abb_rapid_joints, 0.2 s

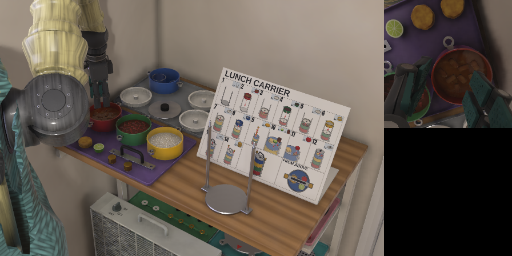R joints 130 5 -9 110 13 -20 62, 680 -336 994, 0 0 -100, 99 10 0, 55. Torso joints 815. Base. Camera -882 -269 1985, 79 -20 -59, -23 -97 2
MoveAbsJ [129.5,5.0,-9.4,109.9,12.6,-19.8,62.3], vmax, fine, tool0;
g_MoveTo 54.7;
Set_torso [814.6];
Set_base [0.0,0.0,0.0];

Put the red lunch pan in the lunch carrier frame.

MoveAbsJ [127.2,6.5,-9.7,110.8,14.0,-16.5,63.0], vmax, fine, tool0;
g_MoveTo 27.1;
Set_base [0.2,0.0,0.0];
